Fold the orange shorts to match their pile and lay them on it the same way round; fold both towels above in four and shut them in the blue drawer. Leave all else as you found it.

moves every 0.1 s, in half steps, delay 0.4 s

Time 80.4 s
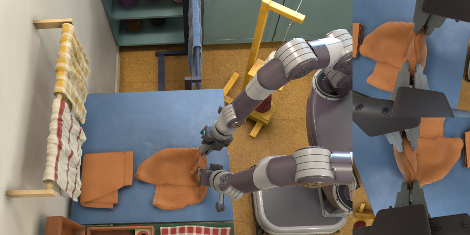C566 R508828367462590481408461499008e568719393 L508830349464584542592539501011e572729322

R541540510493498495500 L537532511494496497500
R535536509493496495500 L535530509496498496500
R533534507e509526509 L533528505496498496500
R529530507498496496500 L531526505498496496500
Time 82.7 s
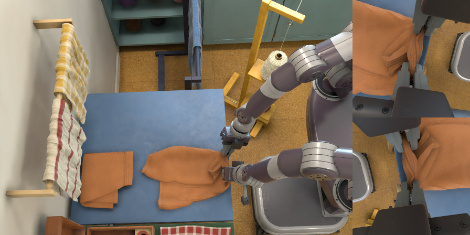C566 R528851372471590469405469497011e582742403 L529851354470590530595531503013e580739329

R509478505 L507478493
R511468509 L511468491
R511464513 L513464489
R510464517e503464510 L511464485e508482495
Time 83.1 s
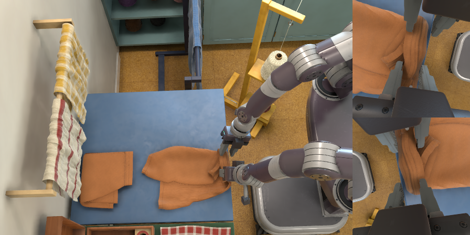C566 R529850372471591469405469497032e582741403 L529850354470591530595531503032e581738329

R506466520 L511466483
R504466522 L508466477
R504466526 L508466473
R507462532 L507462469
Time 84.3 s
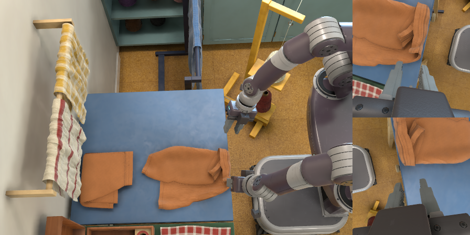C566 R532829387471590469405469497032e588721411 L534828339470590530595531503032e590720321

R502498500498500500500
R500498498498500498509 L498498500500498500506
R498498496500504496500 L488496501502494500500
R495500494500506496500 L480494502504492500500
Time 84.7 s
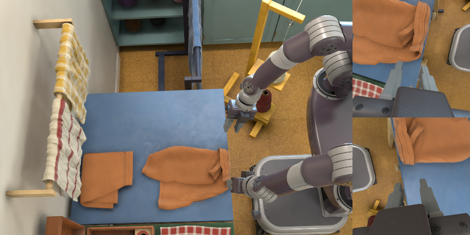C566 R532829388471591469405469497032e589720411 L534828338470591530595530503032e591719321

R495500492499508494500 L476496500506490499500
R495498490499508494500 L472494501506488499500
R495500488499510492500 L468492503506486497500
R493500487497512490500 L464492505508484497500
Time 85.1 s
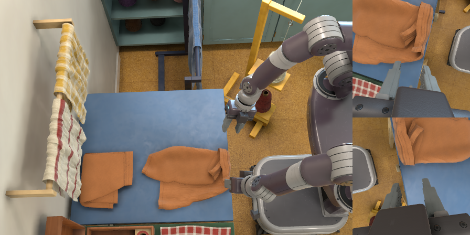C566 R532828387472591469404471499041e587720411 L532828339469590530595530506038e590719321

R491500485497512490500 L456494506510482497500
R490500481499514488500 L450494506510478497500
R488500477499516486500 L442492507512476497500
R486502475497520484500 L437492510514474497500
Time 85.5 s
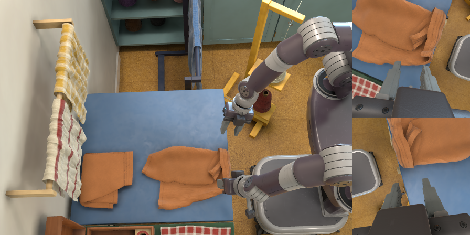C566 R530829385475592470403476506041e583719409 L525827339468590531595528516038e586720321

R486502475497520484500 L433494512514472497500
R486502473496522482500 L427494515514470497500
R485504471496522482500 L423494515516470495500
R483504469498522482500 L421494515516468497500
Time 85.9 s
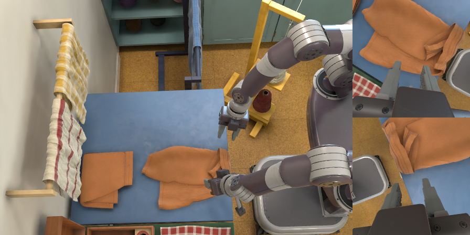C566 R527829380481594471402486517041e576717406 L513826340466588533591523534038e578722321

R481504468498524482500 L419496517516468497500
R483506467496524482500 L421500519516468501500
R483506469496522482500 L421508519514468505500
R485508471495520484500 L426518521513470507500
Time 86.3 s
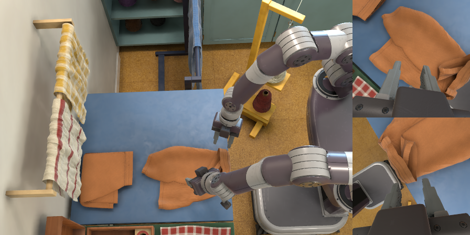C566 R524830374490595471406500533041e569718402 L497825343462586534582514555038e568725322

R485512471493520487500 L430528524511472507500
R486518473491520489500 L436534526509474507500
R486522475491518491500 L442536523509476507500
R490524479491514491500 L450534523509478507500
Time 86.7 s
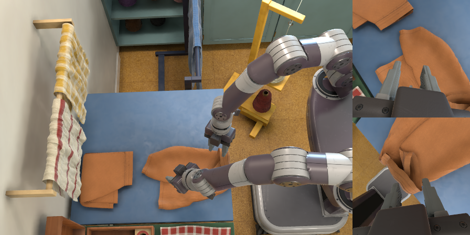C566 R520832367498596471413513548041e563722397 L479827347454582534567507574038e559732324

R492522481493512493500 L458532520507482507500
R493518485493512495500 L463528517505484506500
R493516487495510494500 L469524515505486506500
R495514488496508496500 L473520514505490506500
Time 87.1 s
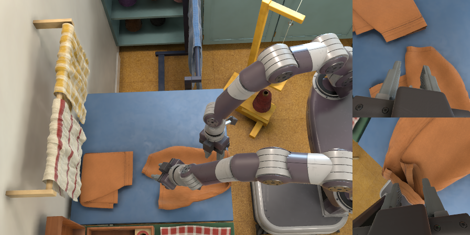C566 R516837361502594466422523559041e558728395 L466835352445578530552503585038e552745328

R495512488496506496500 L477516512504490504500
R497508492 L485510507
R500504496498502500500 L494504505
R502500500 L500498502500500502500
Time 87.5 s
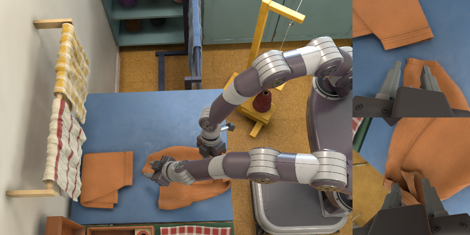C566 R514841358504592462429529563041e555734394 L458841356440575527542501591038e548755331

hold
hold
R502498500
R502500500 L502500500
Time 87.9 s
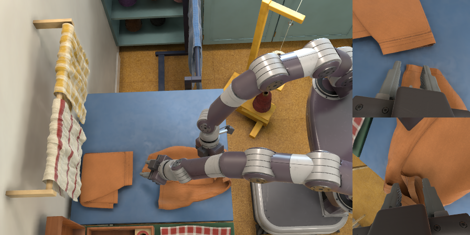C566 R514843356504592460431532565041e553737393 L454844357438574526538500592038e545759333

R502502500 L504504500
R502506500 L504508500
R504510500 L502512498502500500500
R504514502 L504518498
R504516502 L504520500502500500500
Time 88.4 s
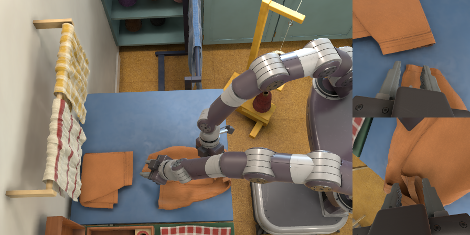C566 R514843356504591460431532565041e553737394 L454844357438574526538500592038e546760333

R504518500 L504522500502500500500
R504518500 L502524498502500500500
R504518502 L502522498502500500500
R504514502 L504518500
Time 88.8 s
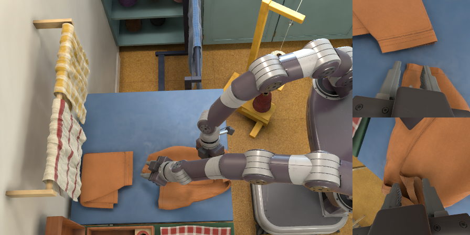C566 R514845356504591460431532565041e553738393 L454847357438574526538499592038e546763332

R502510500 L504514500502500500500
R502508500 L502508500
L502504500
hold
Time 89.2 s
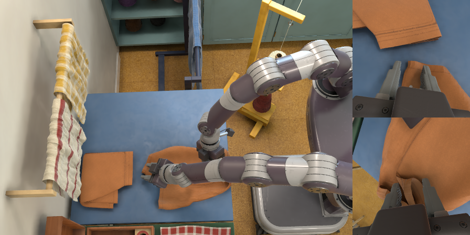C566 R514849356504591460431532565041e552742393 L454852357439574527538498592038e545768332

hold
hold
hold
R504500498507500505496 L504502500500498500496
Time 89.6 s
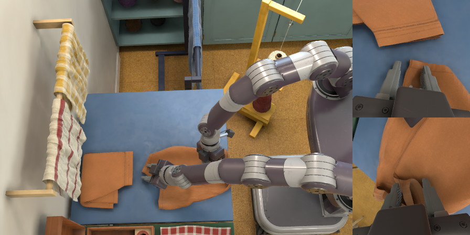C566 R514851356504591460431532565041e551743393 L454854357439574528538497592038e545771332

R506500497511500511500
R506498497513500513496 L504502500500500500496
R506498497513500513500 L504502498500500500496
R504498498509500509496 L504502498498500500496
L504502498498500498496
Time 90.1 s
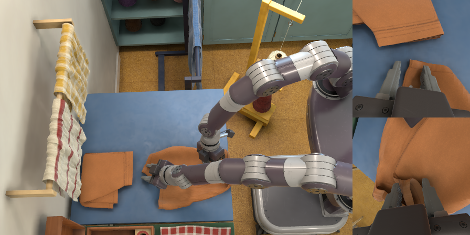C566 R514852356503592461430530565037e552743392 L454854357438574528538497592036e545771332

R502498500500500500496 L504502500500500498496
L504502500500500500496
R502498500500500500496 L504502500498500500496
L504502498498500500496
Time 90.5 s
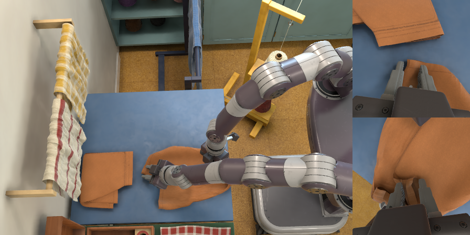C566 R515852356495595469428518567029e555740389 L454854357438574528538497592029e545771332

R500498500500500500496 L504502498500500500496
L504502498500500500496
R502500500500500500496 L504502500498500500496
L504502500498500500496
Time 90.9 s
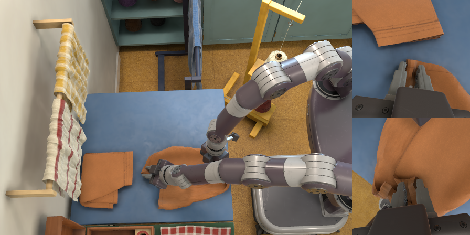C566 R515852356495595469428518567021e555740388 L454854357439574528538497592021e545771332

R502498502500500500497 L504502500500500500496
hold
R502498500500500500497 L504502500500500500497
hold
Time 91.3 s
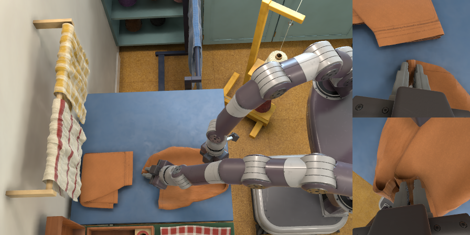C566 R515852355495595469428518567013e555740388 L454854357439574528538497592014e545771332

R502498500500500500497
R500498502
hold
R502496502500500502500 L506494501498498498500
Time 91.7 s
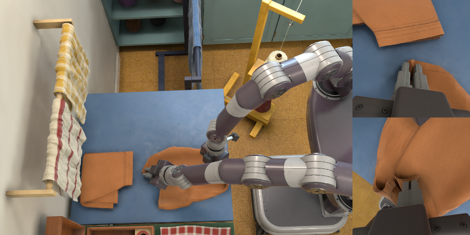C566 R515851355495595469428518567003e555740388 L454854357438574528538497592010e545771332

R504488500503498506500 L506478503496496500500
R506482499507498507500 L505464506496496502497
R508478499507498507500 L507458507496496502500
R510478501507496507500 L509460509496494500500
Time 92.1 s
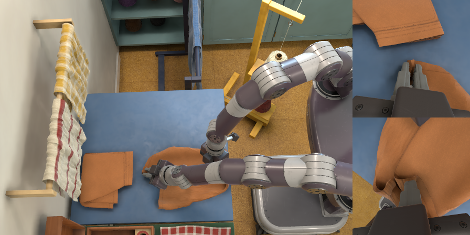C566 R515851356495595469428518567000e555740388 L454854357438573528538497592010e545771332

R512480505509496507500 L507462509498492500500
R513480507509496509500 L507464511500492500500
R515476509509496511500 L511464513500492500500
R515482509507496507500 L511470511500492500500
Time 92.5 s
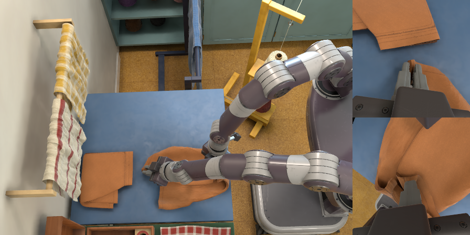C566 R516848355491596472427512567000e557736387 L455849358437574524536499593009e546764333

R510490505504498504500 L507484505
L504498502
hold
hold
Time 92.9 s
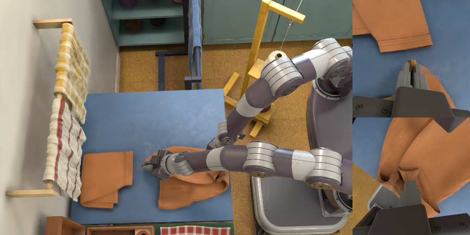C566 R518844357485596478424503565000e561730386 L456841360436574520530500595009e546755337

R502498500
R502498500500500500534
R498500498500506500500
R489504493502516498500
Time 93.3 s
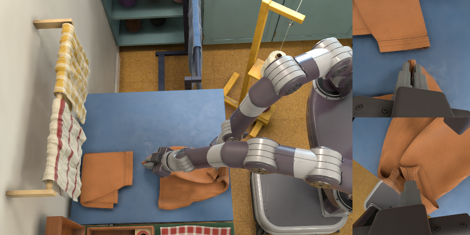C566 R519843357484597480424500565000e562729386 L456839361436574519528500596009e546753338

R485508489504522496500
R485510489504522498500
R487510491504522498500
R491510495502524498500
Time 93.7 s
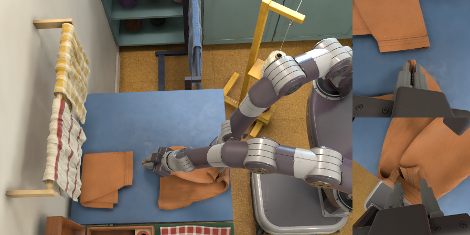C566 R519843357483597480425501566034e561729385 L456839361436574519528500596009e546753338

R496514498502518498500
R500518500500510500500
R500520502500504500500
R502522502500502500500
